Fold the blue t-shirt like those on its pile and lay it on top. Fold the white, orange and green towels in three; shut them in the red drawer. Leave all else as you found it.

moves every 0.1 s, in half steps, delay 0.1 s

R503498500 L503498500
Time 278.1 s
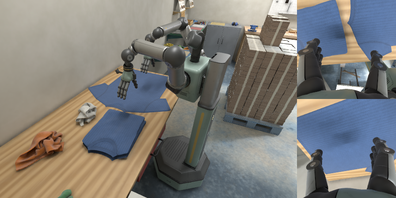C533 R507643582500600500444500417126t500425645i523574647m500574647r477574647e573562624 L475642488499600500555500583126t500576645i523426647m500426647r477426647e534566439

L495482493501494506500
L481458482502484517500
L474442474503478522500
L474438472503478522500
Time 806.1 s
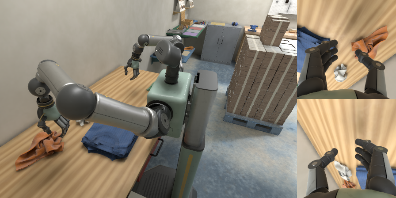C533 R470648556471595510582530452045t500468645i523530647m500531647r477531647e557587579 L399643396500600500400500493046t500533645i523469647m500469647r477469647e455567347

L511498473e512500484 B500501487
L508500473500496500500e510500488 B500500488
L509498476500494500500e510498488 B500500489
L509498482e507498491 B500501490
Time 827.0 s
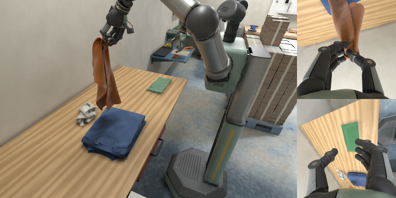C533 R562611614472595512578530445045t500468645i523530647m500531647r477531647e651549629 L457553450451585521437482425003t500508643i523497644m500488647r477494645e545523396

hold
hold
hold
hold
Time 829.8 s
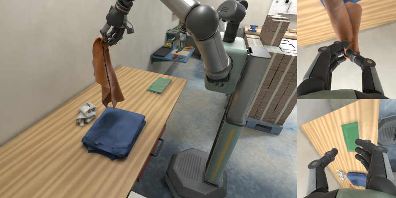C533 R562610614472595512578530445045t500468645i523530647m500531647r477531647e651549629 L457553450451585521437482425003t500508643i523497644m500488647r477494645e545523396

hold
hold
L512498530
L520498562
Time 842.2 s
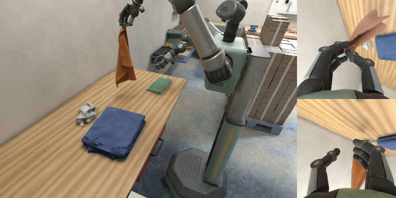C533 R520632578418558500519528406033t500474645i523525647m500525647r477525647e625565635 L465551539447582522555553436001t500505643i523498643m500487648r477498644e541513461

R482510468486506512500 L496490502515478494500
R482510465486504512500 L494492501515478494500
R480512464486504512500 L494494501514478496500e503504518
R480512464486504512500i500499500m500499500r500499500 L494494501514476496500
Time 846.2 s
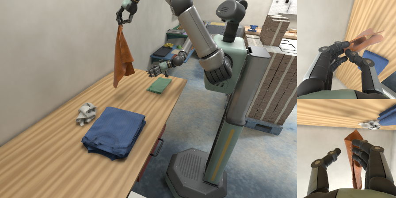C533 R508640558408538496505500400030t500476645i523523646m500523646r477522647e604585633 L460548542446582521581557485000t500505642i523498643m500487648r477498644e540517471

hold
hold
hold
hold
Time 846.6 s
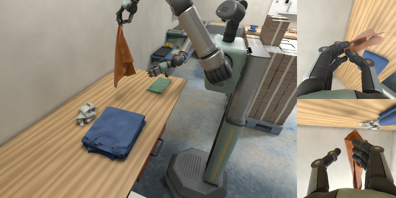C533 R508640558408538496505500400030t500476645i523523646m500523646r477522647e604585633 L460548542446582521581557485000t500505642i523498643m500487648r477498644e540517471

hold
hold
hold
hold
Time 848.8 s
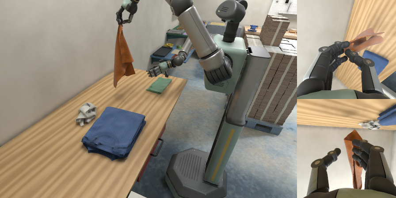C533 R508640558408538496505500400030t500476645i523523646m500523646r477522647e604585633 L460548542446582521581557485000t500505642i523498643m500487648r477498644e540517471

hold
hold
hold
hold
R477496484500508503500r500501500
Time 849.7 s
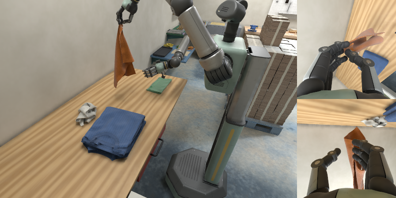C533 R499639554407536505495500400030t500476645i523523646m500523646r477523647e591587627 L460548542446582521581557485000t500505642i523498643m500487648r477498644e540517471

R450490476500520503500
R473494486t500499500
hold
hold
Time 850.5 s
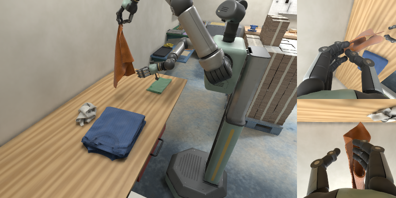C533 R489637550408535517482500402032t500474645i523524647m500524646r477524647e583600619 L461548542447582522581557486000t500505642i523498643m500487648r477498644e540517471

hold
hold
hold
hold
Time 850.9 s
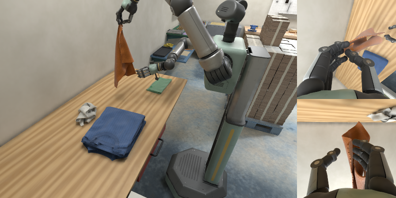C533 R489637550408535516482500402032t500474645i523524647m500524646r477524647e583600619 L460548542447582522581557486000t500505642i523498643m500487648r477498644e540517471

hold
hold
hold
hold
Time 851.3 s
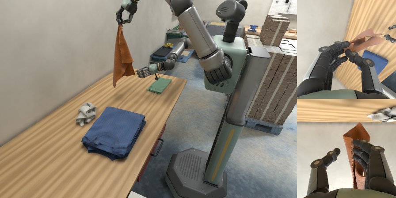C533 R489637550408535516482500402032t500474645i523524647m500524646r477524647e583600619 L460548542447582522581557486000t500505642i523498643m500487648r477498644e540517471

hold
hold
hold
hold
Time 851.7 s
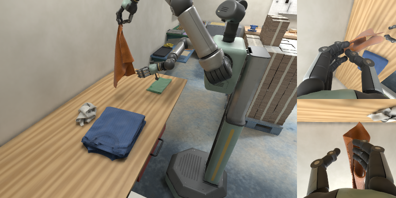C533 R489637550408535516482500402032t500474645i523524647m500524646r477524647e583600619 L460548542447582522581557486000t500505642i523498643m500487648r477498644e540517471

hold
hold
hold
hold
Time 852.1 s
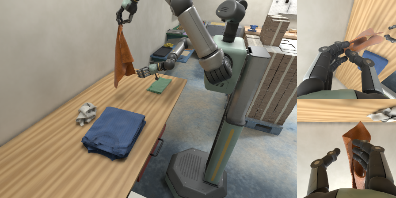C533 R489637550408535516482500402032t500474645i523524647m500524646r477524647e583600619 L460548542447582522581557486000t500505642i523498643m500487648r477498644e540517471

hold
hold
hold
hold
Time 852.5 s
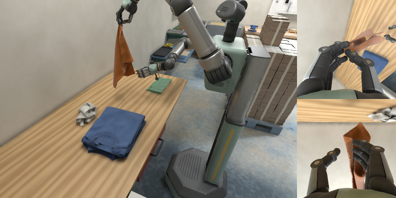C533 R489637550408535516482500402032t500474645i523524647m500524646r477524647e583600619 L460548542447582522581557486000t500505642i523498643m500487648r477498644e540517471

hold
hold
hold
hold
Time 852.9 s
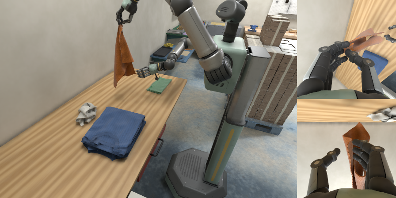C533 R489637550408535516482500402032t500474645i523524647m500524646r477524647e583600619 L460548542447582522581557486000t500505642i523498643m500487648r477498644e540517471

hold
hold
hold
hold
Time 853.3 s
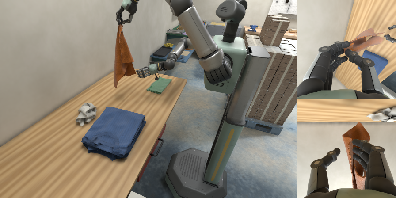C533 R489637550408535516482500402032t500474645i523524647m500524646r477524647e583600619 L460548542447582522581557486000t500505642i523498643m500487648r477498644e540517471

hold
hold
hold
hold
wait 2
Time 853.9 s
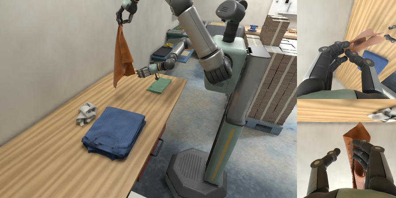C533 R489637550408535516482500402032t500474645i523524647m500524646r477524647e583600619 L460548542447582522581557486000t500505642i523498643m500487648r477498644e540517471

hold
R488486498502486501500t500501500
R474476500500472500500i500499500m500499500r500499500
R468480502500470500500t500504499i500498500m500498500r500498500
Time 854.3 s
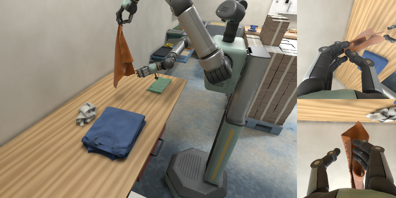C533 R487635550407534510489501401032t500475645i523524647m500524646r477524647e584598620 L460548542447582522581557486000t500505642i523498643m500487648r477498644e540517471

R464494500500474500500t500501500i500499500m500499500r500499500
R460500496500480500500t500502500i500499500m500499500r500499500e499484504
R462504493500484500500t500500501e491490495
R478502493
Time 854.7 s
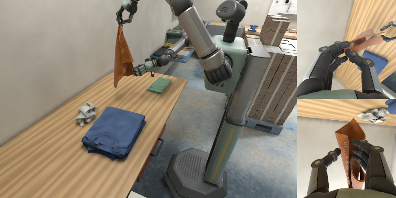C533 R479634550406534495506500400029t500476645i523523646m500522646r477523647e587595623 L461548542447582522581557486000t500505642i523498643m500487648r477498644e540517471

R494498495
hold
hold
hold
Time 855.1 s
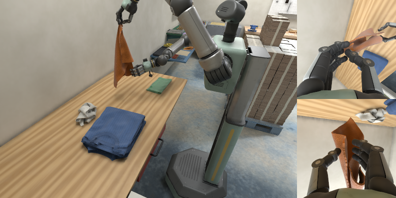C533 R476635549406534491510500400028t500476645i523522646m500522646r477522647e586594623 L460548542447582522581557486000t500505642i523498643m500487648r477498644e540517471

Rt500500499
hold
hold
hold
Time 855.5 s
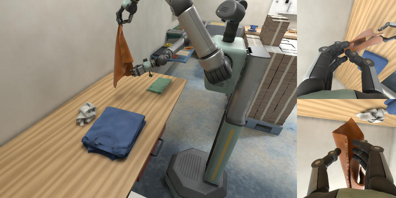C533 R476635549406534491510500400028t500476645i523522646m500522646r477522647e586594623 L460548542447582522581557486000t500505642i523498643m500487648r477498644e540517471

hold
hold
hold
hold
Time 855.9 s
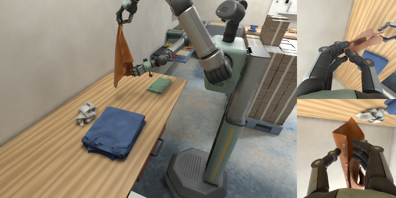C533 R476635549406534491510500400028t500476645i523522646m500522646r477522647e586594623 L460548542447582522581557486000t500505642i523498643m500487648r477498644e540517471

hold
hold
hold
hold
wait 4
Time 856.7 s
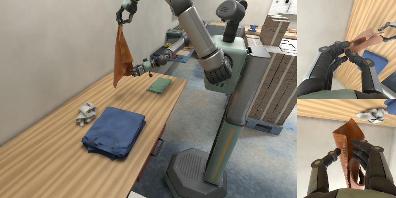C533 R476635549406534491510500400028t500476645i523522646m500522646r477522647e586594623 L460548542447582522581557486000t500505642i523498643m500487648r477498644e540517471

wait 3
Rt500501500i500499500m500499500r500498500
Rr500499500
Rt500503500i500498500m500498500r500498500
Rt500500501i500499500m500499500
Rt500500501i500501500m500501500r500499500
Rt500504499i500498500m500498500r500497500
Rt500502500i500499500m500499500r500499500
Rt500503499m500499500
Rt500506498i500497499m500497499r500497499
Rt500502500i500497500m500497500r500497500
Rt500503500i500496500m500496500r500496500
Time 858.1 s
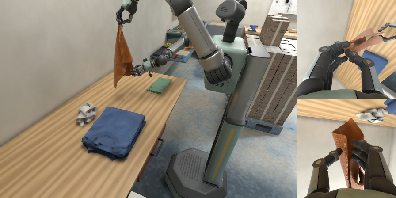C533 R476635549406534491510500400023t500480645i523520646m500520646r477519646e586594623 L460548542447582522581557486000t500505642i523498643m500487648r477498644e540517471

Rt500498501i500501501m500501501r500501501
Rt500504500i500499500m500499500r500498500
Rt500500501i500499500m500499500r500499500
Rt500501500
Rt500505498i500496499m500496499r500496499
Rt500502500i500498500m500498500r500498500
Rt500503500i500496500m500496500r500497500
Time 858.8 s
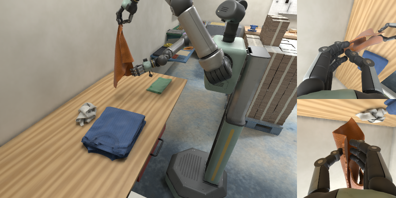C533 R476635549406534491510500400013t500485644i523515646m500515646r477514646e586594623 L460548542447582522581557486000t500505642i523498643m500487648r477498644e540517471

Rt500500501i500500501m500500501r500499500
Rt500505498i500497499m500497499r500497499
Rt500501500i500498500m500498500r500499500
Rt500502500r500499500
Rt500505498i500497499m500497499r500497499
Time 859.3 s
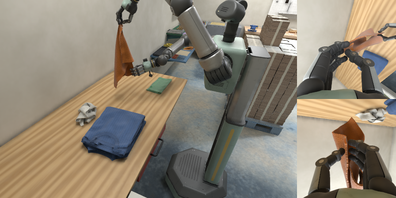C533 R476635549406534491510500400007t500488644i523513646m500513646r477512646e586594623 L460548542447582522581557486000t500505642i523498643m500487648r477498644e540517471

Rt500510496i500494498m500494498r500494498
Rt500510496
hold
Rt500507497i500497499m500495498r500498499
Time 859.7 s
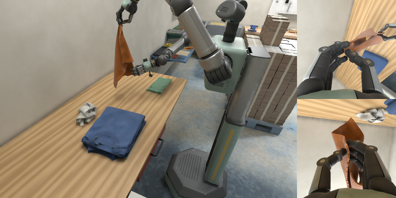C533 R476635549406534491510500400001t500492642i523508645m500510646r477507645e586594623 L460548542447582522581557486000t500505642i523498643m500487648r477498644e540517471

hold
Rr500498500
hold
hold
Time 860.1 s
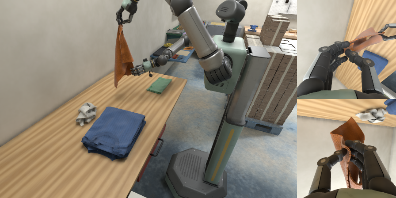C533 R476635549406534491510500400000t500493642i523505644m500511646r477506644e586594623 L460548542447582522581557486000t500505642i523498643m500487648r477498644e540517471

Rt500507497m500494499
hold
hold
Ri500499500m500493498r500499500
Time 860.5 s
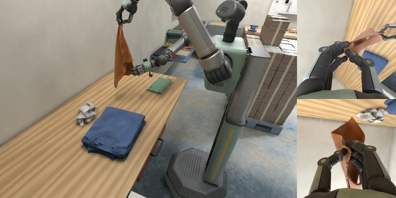C533 R476635549406534491510500400000t500494642i523505644m500511646r477505644e586594623 L460548542447582522581557486000t500505642i523498643m500487648r477498644e540517471

Rt500507497
hold
Ri500499500m500492498
hold
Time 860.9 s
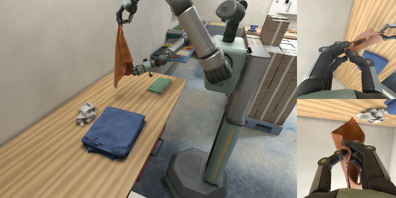C533 R476635549406534491510500400000t500494643i523505644m500511646r477504644e586594623 L460548542447582522581557486000t500505642i523498643m500487648r477498644e540517471

Ri500499500r500499500
hold
R504498498t500508496i500499500m500492497
R523488503499502492500r500498499 L501498496499510502500
R548476507498504483500 L500500497497522500500
R561468510498506480500 L499500494497528500500
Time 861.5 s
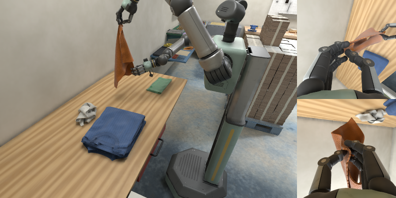C533 R478634550407537492509500400000t500494643i523504644m500511647r477504645e587593623 L460548542447582523580557483000t500505642i523498643m500487648r477498644e540517470

R562468512499506479500e502454507 L498500496497528500500
R559468509499506479500 L497500495499528502500
R559466509497508478500 L497504498497530500500
R559468506499508476500 L497506500498528499500
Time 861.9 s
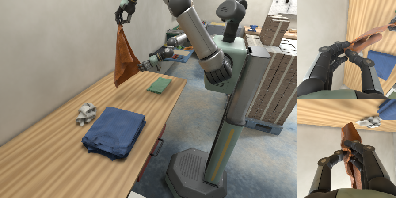C533 R491628552413549494505497400000t500494643i523504644m500511647r477503644e589585625 L459548542452582531575557465000t500505642i523498643m500487648r477498644e537517464

R557466505499508476500 L499504502498528499500e491504493
R559466503499508476500e494420485 L499508504497528500500
R558464501499506479500e507406485 L502510507499528502500
R558464498499506479500e515404484 L503514510499528502500
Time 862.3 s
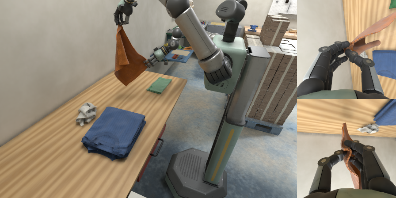C533 R504621554423563497499495400000t500494643i523504644m500511647r477503644e587570623 L458550543461583539565555448000t500505642i523498643m500487648r477498644e535518462

R557466497499508476500e521404481 L504516511497528500500
R555468495499508476500e527406478 L504518511497528500500
R552468496497506478500e533416478 L504518514499528502500
R553466494497506478500e537424479 L506520515497528500500
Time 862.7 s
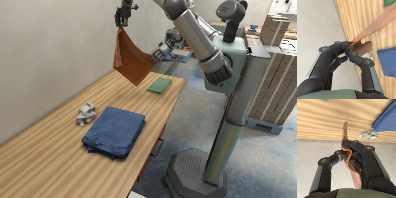C533 R516614554434575500493494400000t500494643i523504644m500511647r477503644e592549619 L459554546469584545552554434000t500505642i523498643m500487648r477498644e533520461

R550468492497506478500e537432476 L508524516497528500500
R549468493497506478500e533446478 L509524517497528500500
R549468490497506478500e527456478 L509526517497528500500
R546470488499506479500e525458479 L512528520499528502500
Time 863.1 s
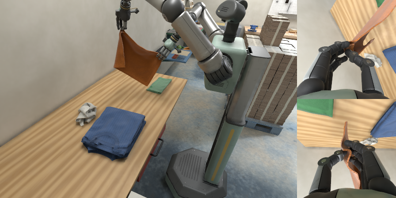C533 R528607553447585501488494401000t500494643i523504644m500511647r477503644e601534614 L460559551479585549537553423000t500505642i523498643m500487648r477498644e530523463

R543470488499506479500e520464478 L513532518499528502500
R543472488497506478500e519468479 L515532517497528500500
R541472487497506478500e522466476 L517534521497528500500
R540472488497506478500e516472477 L518534525497528500500
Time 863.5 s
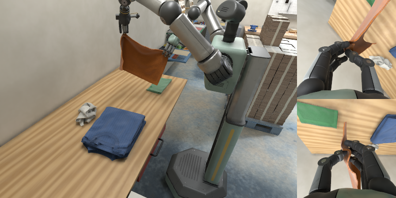C533 R538601550462592502482495402000t500494643i523504644m500511647r477503644e607525610 L463566555489586550519551416000t500505642i523498643m500487648r477498644e528526466

R538472487499506479500e507480482 L517538524497528500500
R534472486498506480500e499484482 L520538523497528500500
R534474486497508478500e505480478 L521540522498528499500
R532474485497508478500e511472470 L522538523500528500500
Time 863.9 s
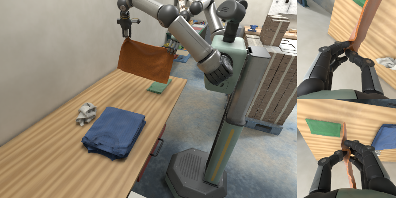C533 R546596548477597502477496403000t500494643i523504644m500511647r477503644e610520605 L466575561500587549500549413000t500505642i523498643m500487648r477498644e527530471

R531474484499506479500e508474471 L525540523499528502500
R530474485498506480500 L529542521497528500500
R528474487498506480500 L531542522497526500500
R517482491498504486500 L520528516499518502500
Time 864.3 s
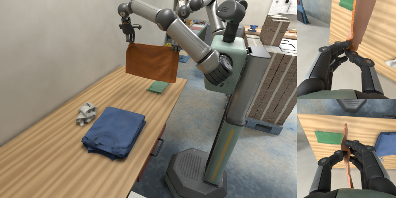C533 R553590545493600501472499404000t500494643i523504644m500511647r477503644e612515600 L472584567510588547481548414000t500505642i523498643m500487648r477498644e526535477

L509510505
hold
hold
L501496496500500500500
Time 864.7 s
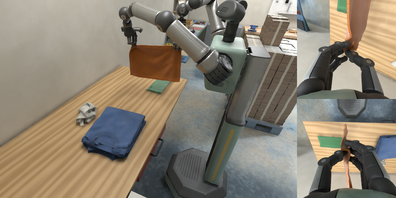C533 R555588545500600500470500405000t500494643i523504644m500511647r477503644e611514598 L474588570513588545474547416000t500505642i523498643m500487648r477498644e526536479

L502498497
hold
R503500500
hold
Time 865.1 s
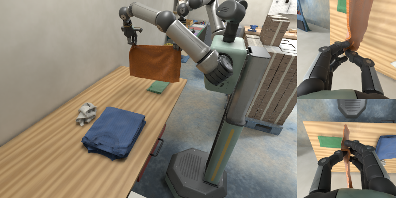C533 R555588545500600500470500405000t500494643i523504644m500511647r477503644e611514598 L474588569513588545473547416000t500505642i523498643m500487648r477498644e526536479

hold
hold
hold
hold
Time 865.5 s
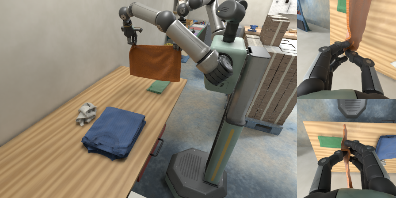C533 R555588545500600500470500405000t500494643i523504644m500511647r477503644e611514598 L474588569513588545474547416000t500505642i523498643m500487648r477498644e526536479

hold
hold
hold
hold
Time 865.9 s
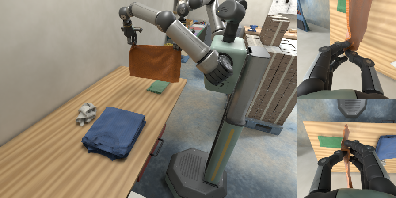C533 R555588545500600500470500405000t500494643i523504644m500511647r477503644e611514598 L474588569513588545474547416000t500505642i523498643m500487648r477498644e526536479

hold
hold
hold
hold
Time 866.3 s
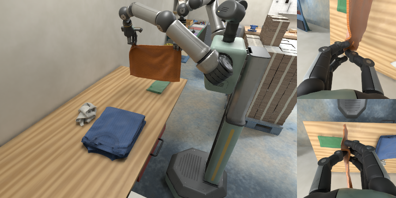C533 R555588545500600500470500405000t500494643i523504644m500511647r477503644e611514598 L474588569513588545474547416000t500505642i523498643m500487648r477498644e526536479

hold
hold
hold
hold
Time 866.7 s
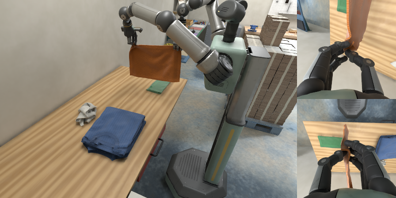C533 R555588545500600500470500405000t500494643i523504644m500511647r477503644e611514598 L474588569513588545474547416000t500505642i523498643m500487648r477498644e526536479

hold
hold
hold
hold
